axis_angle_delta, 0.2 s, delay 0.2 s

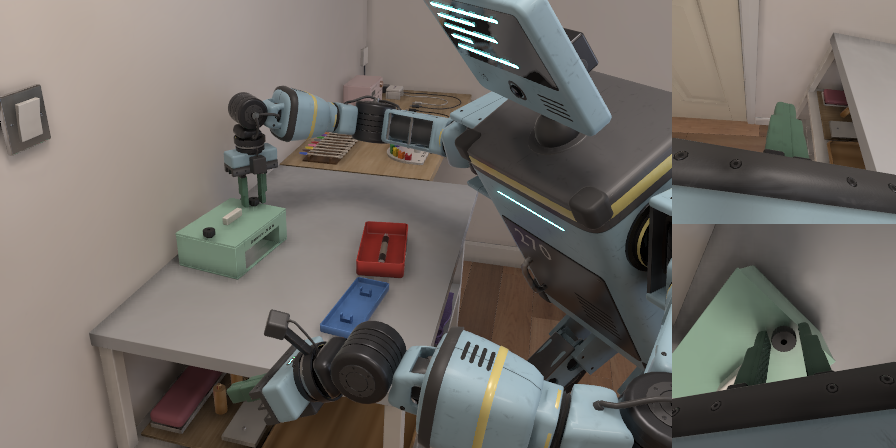R 489 -569 94, 0 0 -100, -98 -18 0, 32. L 704 108 124, 58 -64 -51, -74 -67 0, 0. Base. Camera 847 779 683, -35 -83 -43, -92 39 0

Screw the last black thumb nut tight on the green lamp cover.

right position: 0.0 0.0 0.0; rotation: 0.01 0.00 1.00 51.4
base: 0.0 0.0 0.0
